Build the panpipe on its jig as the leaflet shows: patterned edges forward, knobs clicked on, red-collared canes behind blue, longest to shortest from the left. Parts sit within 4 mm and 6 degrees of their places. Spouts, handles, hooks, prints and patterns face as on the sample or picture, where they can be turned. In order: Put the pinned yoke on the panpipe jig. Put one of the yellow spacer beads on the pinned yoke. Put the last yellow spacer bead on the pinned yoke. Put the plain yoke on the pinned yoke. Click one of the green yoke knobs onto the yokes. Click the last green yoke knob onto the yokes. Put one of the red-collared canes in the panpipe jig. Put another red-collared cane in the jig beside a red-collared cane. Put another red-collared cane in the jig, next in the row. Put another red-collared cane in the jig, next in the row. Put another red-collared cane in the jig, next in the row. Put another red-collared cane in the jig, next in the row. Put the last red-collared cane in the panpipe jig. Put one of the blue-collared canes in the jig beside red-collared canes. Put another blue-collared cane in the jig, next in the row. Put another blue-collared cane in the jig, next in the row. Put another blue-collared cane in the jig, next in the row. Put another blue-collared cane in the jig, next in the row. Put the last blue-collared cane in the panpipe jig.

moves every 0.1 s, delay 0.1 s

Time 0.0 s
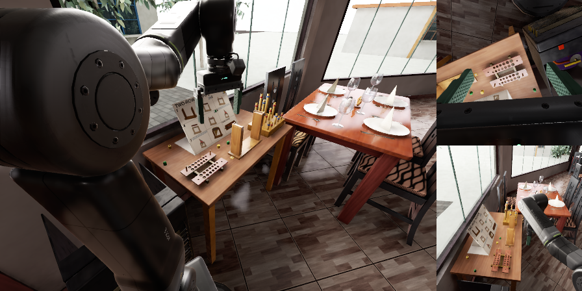C535 R502557367500600500414500449110e472510280

hold
R499498500
R499492500e500493500
R500485499e500484500
R500479499e500479500
R499474499e500479500
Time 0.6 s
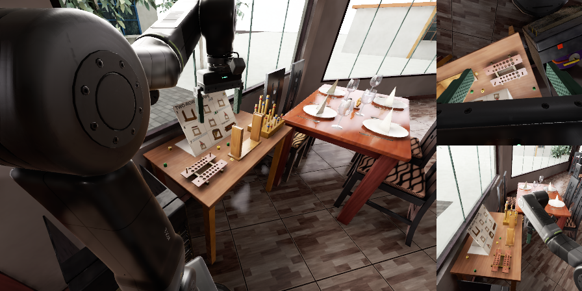C535 R502556367500600500414500449110e472511280

R499474500e500479501
R500478500e500479500
R500480500e500479500
R499479499e500479500
R499479499e500479500
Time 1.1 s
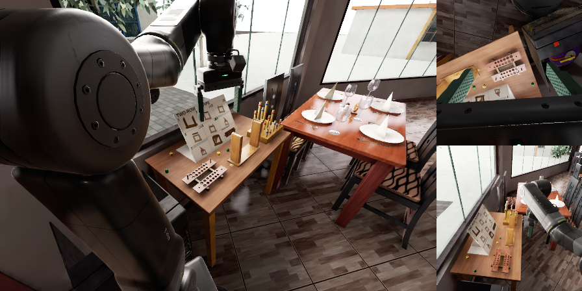C535 R502555367500600500414500449110e472511280

R499479500e500479500
R500479500e500479500
R500480500e500479500
R499482499e500479499
R499488499e500482499
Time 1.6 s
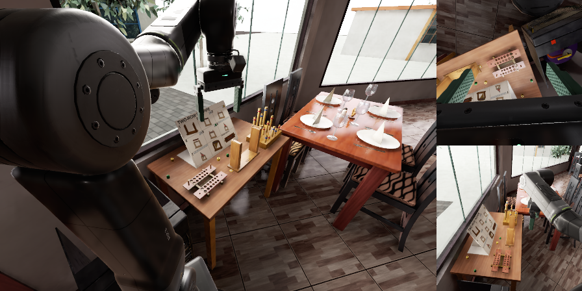C535 R502555367500600500414500449110e472511280

hold
hold
hold
hold
hold
hold
